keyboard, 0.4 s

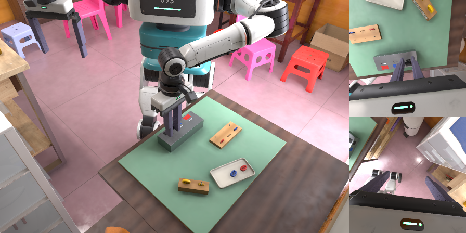R -366 458 772, 0 100 0, -98 0 19, 128. L -9 642 587, 0 100 0, -70 0 -71, 24. Base. Camera 728, 0 70 71, 100 0 0

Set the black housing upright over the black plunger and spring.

L> f2 x3
